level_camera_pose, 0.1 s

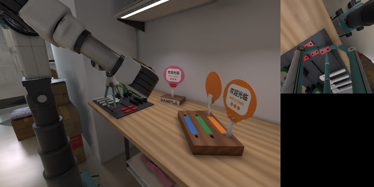R -178 337 769, 0 100 0, -94 0 35, 20, tips 0 -16 199, 13 8 198, -16 9 199. Base. Camera 1209, -1 31 95, 100 4 0
R455584442500600500406500535020t500500500i500500500m500500500 B500500500

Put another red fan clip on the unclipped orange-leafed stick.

R462579438508600496405509531005t500511497i489493496m514489494
